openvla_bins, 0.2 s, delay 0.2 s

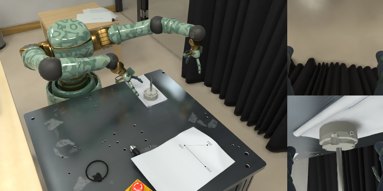R -19 -35 1170, 69 63 36, 18 -62 76, 83, tips 0 -48 97, 0 47 97. L 233 -135 1253, 1 78 63, -48 -55 68, 83, tips 0 50 96, 0 -49 97. Camera 761, 0 -77 -63

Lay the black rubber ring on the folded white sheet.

117 139 96 129 125 136 133 128 136 123 128 120 124 128 128 128 128 128 128 255 128 128 128 128 128 128
